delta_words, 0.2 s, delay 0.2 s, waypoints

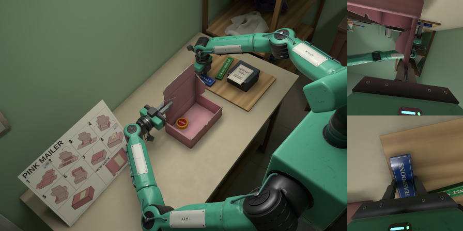R 73 1228 1165, -1 100 0, 63 0 77, 47. L -85 1073 872, 68 0 73, -73 0 68, 7. Base. Camera 1253, -5 80 60, 100 6 0

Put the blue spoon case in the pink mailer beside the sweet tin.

R up 40 tipaway 0 close 10 L down 2 ccw 1 close 6 B500500500
